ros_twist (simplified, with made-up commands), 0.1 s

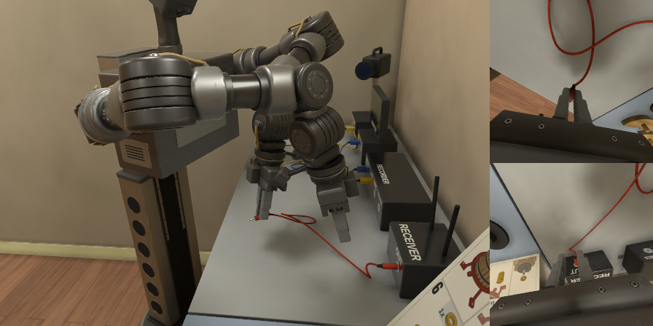R 608 -164 974, 23 11 -97, -42 91 0, 22. L 405 -135 939, -6 -22 -97, 81 -58 7, 10. Base. Camera 800 -734 1391, -53 74 -41, 83 56 -7

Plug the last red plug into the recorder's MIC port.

right_twist: {linear: {x: 0.000, y: 0.000, z: 0.000}, angular: {x: 0.00, y: 0.00, z: 0.00}}
right_gripper: {position: 0.022}
left_twist: {linear: {x: 0.056, y: 0.115, z: 0.028}, angular: {x: 0.05, y: -0.48, z: -1.71}}
left_gripper: {position: 0.000}
cmd_vel: {linear: {x: 0.000, y: 0.000}, angular: {z: 0.00}}
